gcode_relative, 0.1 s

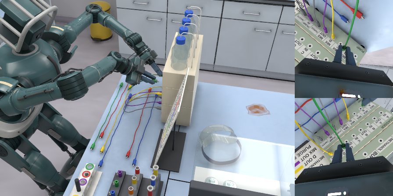R 524 140 181, 71 36 -61, -1 87 50, 12. L 525 318 94, 71 -35 -61, 0 87 -49, 12. Base. Camera 770 -1015 1048, -17 75 -64, 97 23 0

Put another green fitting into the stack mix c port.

T1 G91 G1 X4.7 Y6.1 Z-5.2 A0.0 B0.0 C0.0 S0.1
T2 G91 G1 X4.5 Y-5.8 Z-5.2 A0.0 B0.0 C0.0 S0.5
